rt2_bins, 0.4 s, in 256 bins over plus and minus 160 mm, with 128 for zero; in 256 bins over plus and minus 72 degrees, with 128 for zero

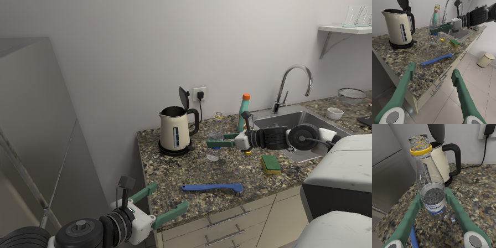R 568 -560 156, 87 23 -44, 20 -97 -11, 55. L 455 -237 172, 23 -87 -43, -97 -26 1, 100. Camera 155 -58 634, 65 -54 -53, -64 -77 0

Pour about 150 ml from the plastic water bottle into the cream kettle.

0 155 152 138 140 133 132 148 128 128 128 128 128 128 49
